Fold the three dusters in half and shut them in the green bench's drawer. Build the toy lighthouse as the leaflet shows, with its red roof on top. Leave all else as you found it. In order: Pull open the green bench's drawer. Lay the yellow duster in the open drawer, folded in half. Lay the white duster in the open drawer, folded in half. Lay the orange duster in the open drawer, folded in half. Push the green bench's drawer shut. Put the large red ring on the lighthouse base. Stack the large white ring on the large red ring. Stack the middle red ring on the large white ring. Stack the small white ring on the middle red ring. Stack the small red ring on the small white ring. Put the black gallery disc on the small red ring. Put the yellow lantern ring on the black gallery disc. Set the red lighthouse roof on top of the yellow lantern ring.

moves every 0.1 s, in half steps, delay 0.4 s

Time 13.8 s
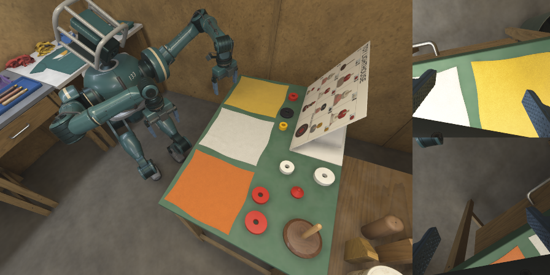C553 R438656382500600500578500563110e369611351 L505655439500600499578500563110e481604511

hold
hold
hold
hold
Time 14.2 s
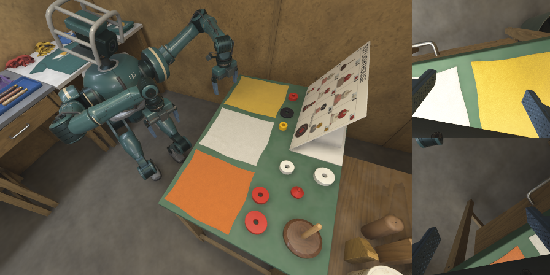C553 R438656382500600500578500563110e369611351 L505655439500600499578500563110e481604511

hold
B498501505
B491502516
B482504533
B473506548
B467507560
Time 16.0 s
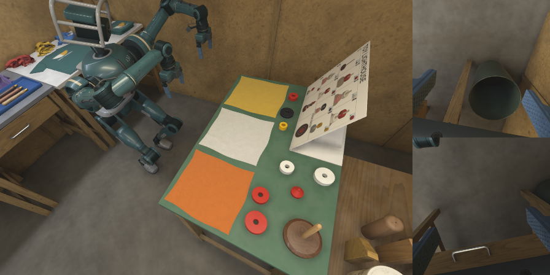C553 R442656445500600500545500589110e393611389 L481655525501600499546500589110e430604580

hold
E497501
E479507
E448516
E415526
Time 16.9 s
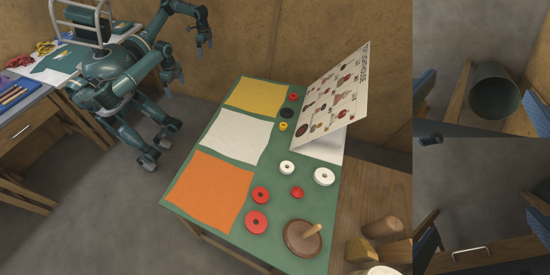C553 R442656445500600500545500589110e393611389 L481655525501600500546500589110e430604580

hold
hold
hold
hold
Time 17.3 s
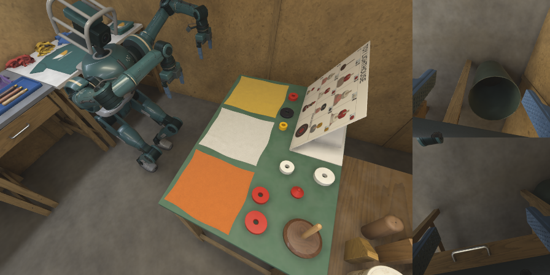C553 R442656445500600500545500589110e393611389 L481655525501600500546500589110e430604580

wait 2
R504506495501506497460
R507512492501512495460
R509516488502514492460
R513516486503516489460
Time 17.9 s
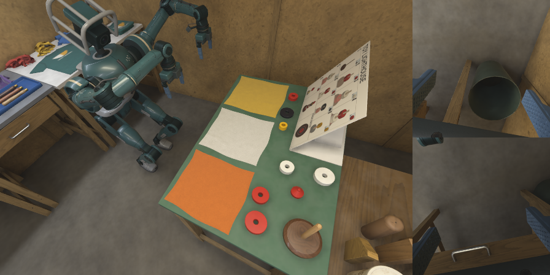C553 R442656445500600500545500589110e393611389 L481655525501600500546500589110e430604580

R513518486503518489460
R513520483503520489460
R513522483505522488462
R517522481505522488500
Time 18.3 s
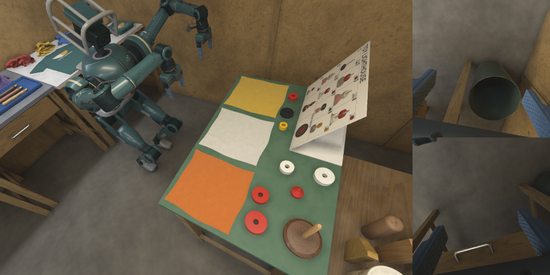C553 R443658444504600501551497586090e392612387 L481655525501600500546500589110e430604580

R516524479504524486500
R518524478505526485500
R518526478505526485500
R519526477505526485500
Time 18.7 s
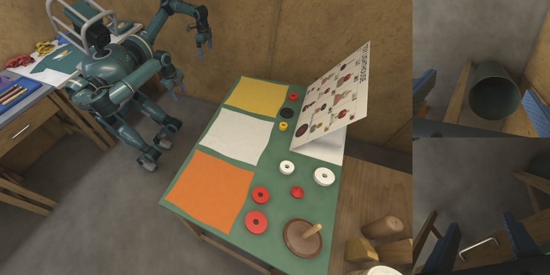C553 R447662440513599503564489576050e390614383 L481655525501600500546500589110e430604580

R518528476504528484500
R517528474504530484500
R518528476504530484500
R522528474506530483500
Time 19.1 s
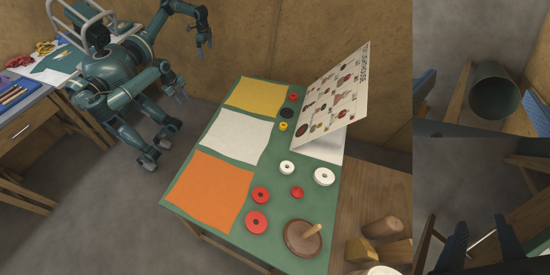C553 R450667436523597503574481564034e387616378 L481655525501600500546500589110e430604580

R519528473506530483500
R519530473506530483500
R519528473504530484500
R521528472504530484500e496510493
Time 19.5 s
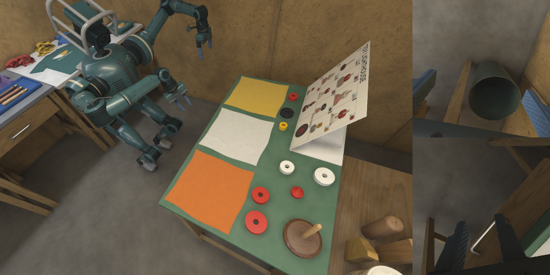C553 R454674430536593500584468544034e385619375 L481655525501600500546500589110e430604580

R519528473504530484500
R517528474504530484500
R517528474504528484500
R516526472504528484500
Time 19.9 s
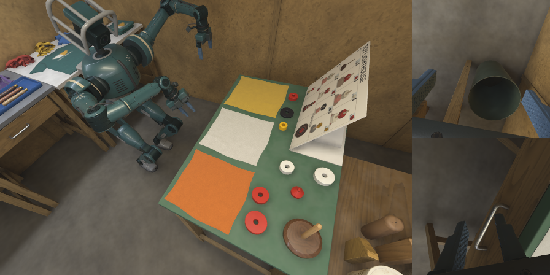C553 R459680424546589494587456524034e383623372 L481655525501600500546500589110e430604580

R515526473504526484500
R516522475505526485500
R515522478504524486500
R515522478504524486500
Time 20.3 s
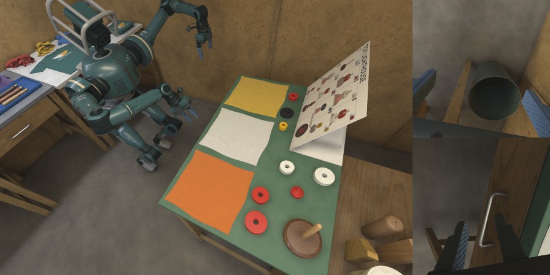C553 R462685420553584488584447506034e383626371 L481655525501600500546500589110e430604580

R511522480504522486500
R511518480503520489500
R511518482503518489500
R509516483503518489500
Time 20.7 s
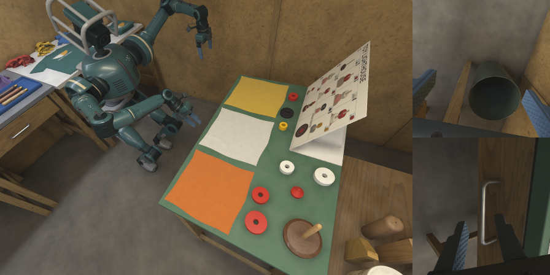C553 R466691414560577479577437486034e384631371 L481655525501600500546500589110e430604580

R508516486502516492500
R507510489503514494500
R505508493
R501502497499502498500
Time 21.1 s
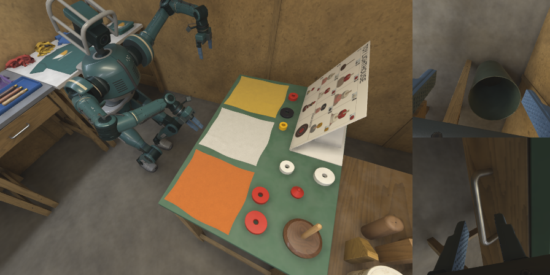C553 R468694410562573473569432475034e384635371 L481655525501600500546500589110e430604580

hold
hold
R507508496
R512518493
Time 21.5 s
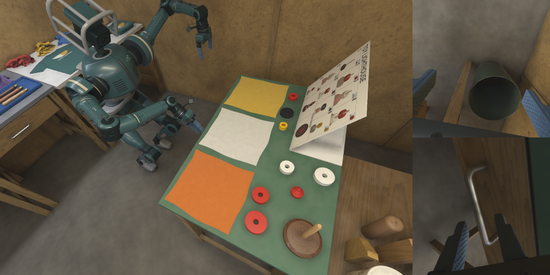C553 R469697407563571468563430467034e385638372 L481655525501600500546500589110e430604580

R517526490
R522528490
R522530490
R521530488
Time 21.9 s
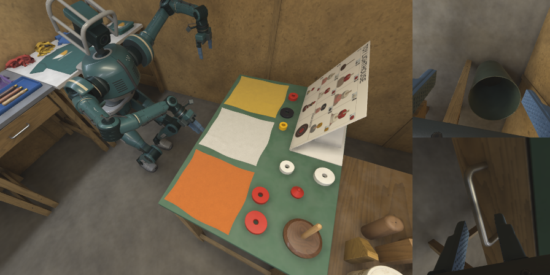C553 R470698407563571467563429468034e385639372 L481655525501600500546500589110e430604580

R517526490
R514520492
R509512495
hold
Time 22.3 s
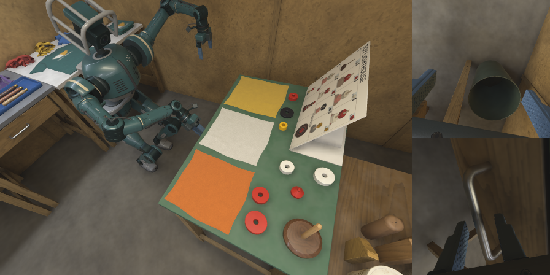C553 R474703405563571467563429468034e387642374 L481655525501600500546500589110e430604580

hold
hold
R500500500500500500466
hold
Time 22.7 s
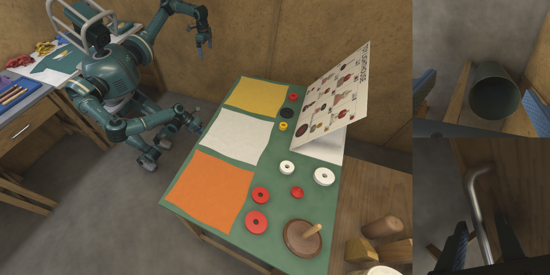C553 R477707403563571468563429468034e388645375 L481655525501600500546500589110e430604580

hold
hold
hold
hold
hold
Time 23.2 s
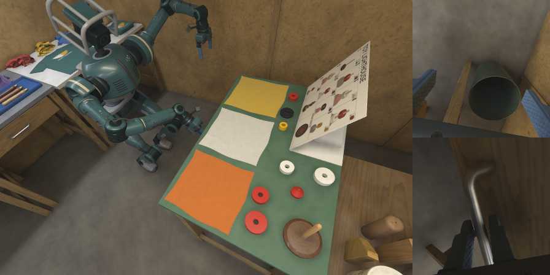C553 R477707403563571468563429468016e388645375 L481655525501600500546500589110e430604580

hold
R491502505
R484502509
R477502513e498492497
R474502515
R472502516
R471502517
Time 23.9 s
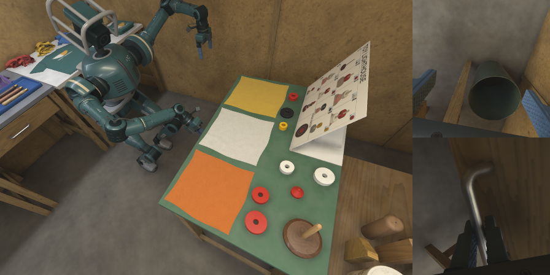C553 R477707403563570468563429468012e388645375 L481655525501600500546500589110e430604580

R469502518
R465502520
R465502520
R464502521
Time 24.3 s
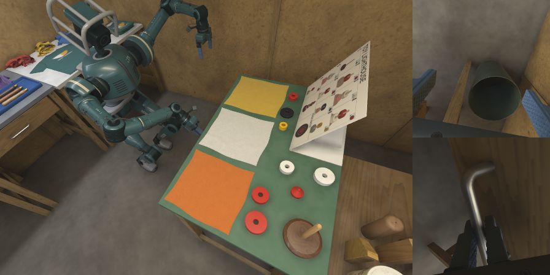C553 R473707406563570467563429469012e387644373 L481655525501600500546500589110e430605580

R462502522
R460502523
R458502524
R457502525
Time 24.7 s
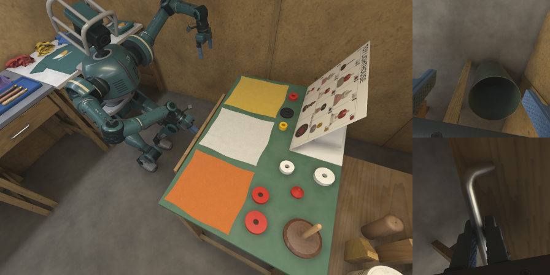C553 R465707409563570467563429469012e385644372 L481655525501600500546500589110e430605580

R457502525
R457502525
R457502525
R457502525
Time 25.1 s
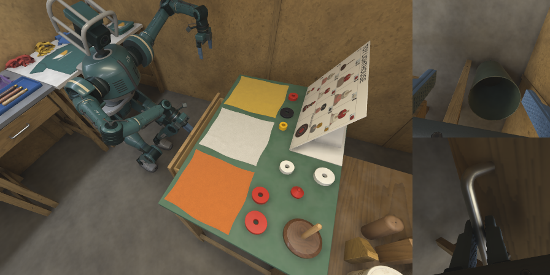C553 R458707413563570467563429469012e384644371 L481655525501600500546500589110e430605580

R457502525
R457502525
R458502524e507500508
R458502524
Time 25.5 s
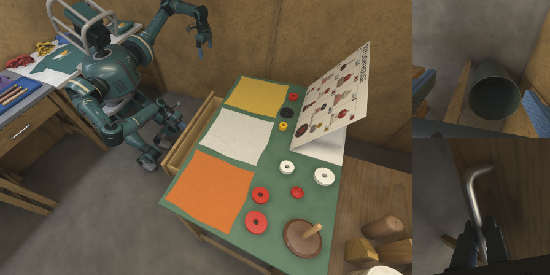C553 R449707418563570467563429469012e384645371 L481655525501600500546500589110e430605580

R460502523
R463502524
R465502523
R465502523
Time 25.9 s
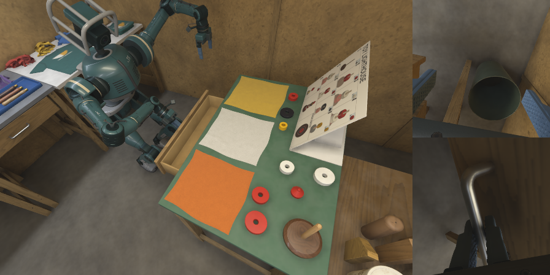C553 R441707421563570467563429469012e384646371 L481655525501600500546500589110e430604580

R468502521e513498515
R470502520e518482515
R472502519503500501500e519478517
R473502518e517484518
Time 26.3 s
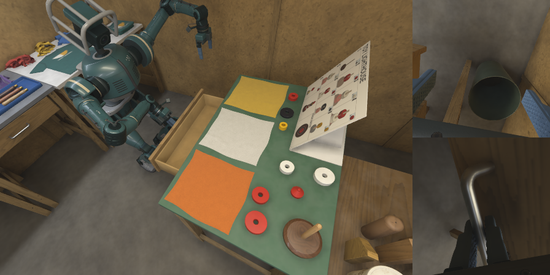C553 R433707426563570467563429469012e386647373 L481655525501600500546500589110e430604580

R477502516e513490515
R481502515e512492514
R488502511e508496509
hold
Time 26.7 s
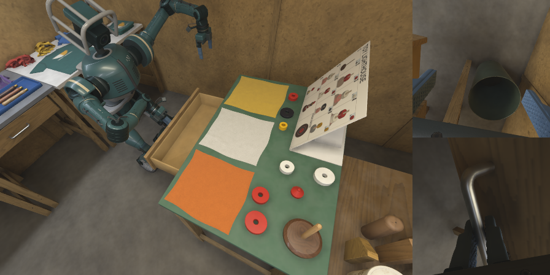C553 R427707429563570467563429469012e389645376 L481655525501600500546500589110e430604580

hold
hold
R500502504503500501520
hold
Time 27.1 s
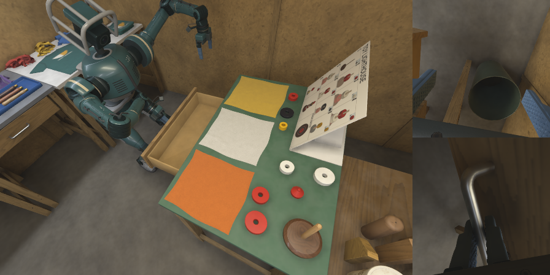C553 R423707431563570467563429469012e391643378 L481655525501600500546500589110e430604580

hold
hold
R500500500
hold
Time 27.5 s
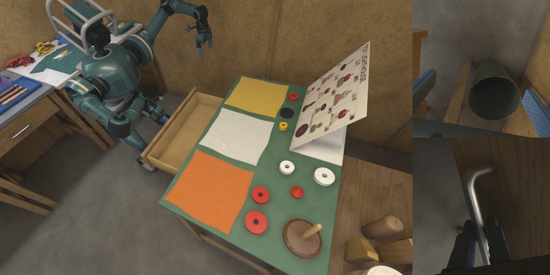C553 R423707431563570467563429468015e391643378 L481655525501600500546500589110e430604580

hold
R490486506e510478513
R478470510e516462516
R476460514503500505500e507460508 Le498500501
R479456512507500512500e493464492
R486452508509500520500
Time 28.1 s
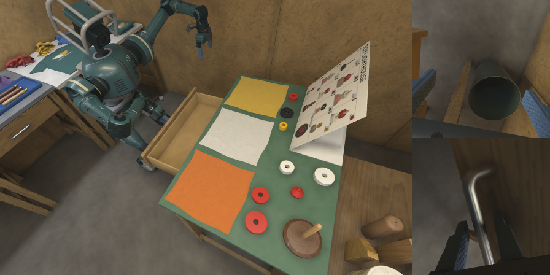C553 R423707431563571468563429468032e391643378 L481655525501600500546500589110e430604580

R492448502511500524500
R500446500513500527500
R505444497514500529500
R509444495515502530500
